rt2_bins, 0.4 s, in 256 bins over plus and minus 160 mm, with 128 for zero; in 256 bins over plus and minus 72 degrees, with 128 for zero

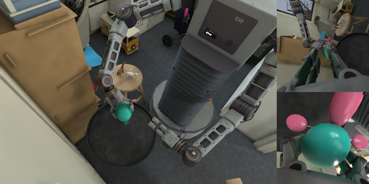R 590 -170 632, -6 65 -76, -76 47 46, 101. L 558 27 736, -10 -98 -17, -50 20 -84, 28. Camera 901 147 1527, -44 -33 -83, -69 72 8

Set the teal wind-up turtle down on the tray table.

0 152 115 117 116 122 92 50 128 128 128 128 128 128 191
